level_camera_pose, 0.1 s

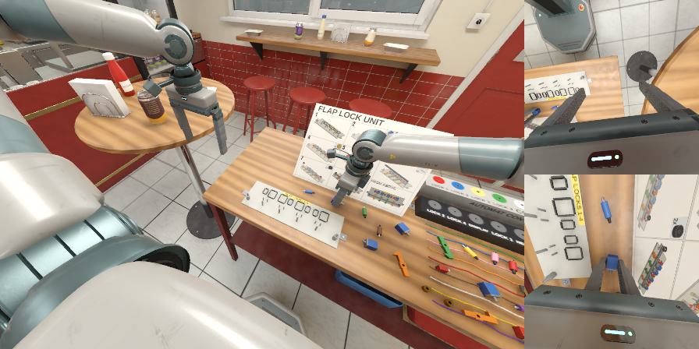R 285 554 366, 0 100 0, 64 0 77, 30. L -179 345 443, 0 100 0, -88 0 48, 128. Base. Camera 575, 0 75 67, 100 0 0
R571638342500600500564500577030 L455586361500600500412500548128 B500500500

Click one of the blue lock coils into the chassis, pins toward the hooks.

R571638341500600500564500577000
